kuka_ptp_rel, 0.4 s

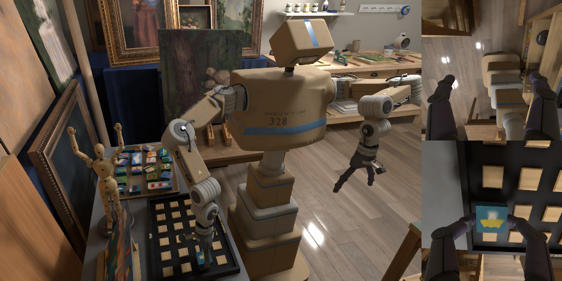R joints 85 53 -119 81 -56 1 -60, 379 -452 797, 0 0 -100, -100 1 0, 46, tips 0 -32 146, 0 30 147. L joints 110 7 -101 88 -82 19 -99, 395 104 1023, 0 0 -100, 0 -100 0, 126, tips 0 75 146, 0 -74 147. Torso joints 536. Base. Camera 982 -613 1648, -83 24 -50, 27 96 2

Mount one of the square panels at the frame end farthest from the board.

R: PTP_REL {A1 -2.65, A2 -1.43, A3 -0.14, A4 -2.85, A5 2.32, A6 0.26, A7 -0.81}
R: GRIP(31.0)
